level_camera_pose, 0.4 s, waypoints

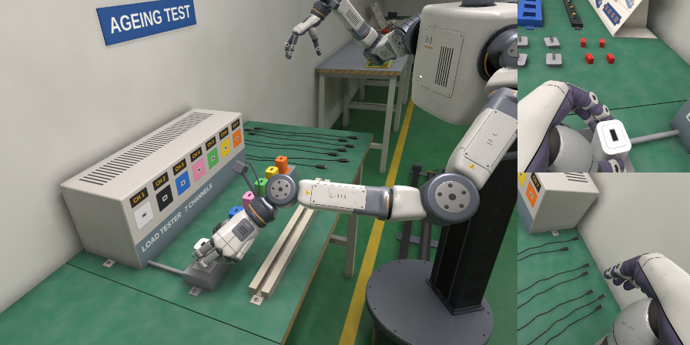R 154 264 1382, 0 100 0, -99 0 -16, 96, tips 15 -12 123, 21 106 124, 4 106 125, -13 107 122, -28 104 102. L -157 529 606, -66 69 30, 41 0 91, 34, tips 15 -21 124, 24 -70 126, 6 -70 125, -10 -43 56, -22 -42 51. Base. Camera 608, -3 49 87, 100 7 0
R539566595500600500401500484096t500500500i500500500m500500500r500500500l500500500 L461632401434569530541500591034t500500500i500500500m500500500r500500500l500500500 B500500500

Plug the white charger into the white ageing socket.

R538566595 L461634401434569530541500591019t501469490i497517496m499515495r500501500l501501501
